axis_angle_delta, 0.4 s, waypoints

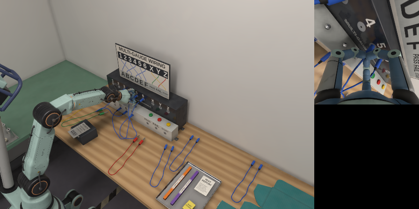R 708 -24 155, 79 0 -61, 30 -87 39, 1, tips 0 -10 132, 6 3 129, -9 5 132. Base. Camera -168 -976 1186, 58 50 -65, 64 -77 -3

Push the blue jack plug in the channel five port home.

position: 0.0 0.1 0.0; gripper: 0.0; thumb: 0.0 1.0 -0.7; index: -0.8 -0.4 -0.6; middle: 1.4 -0.8 -1.1
base: 0.0 0.0 0.0
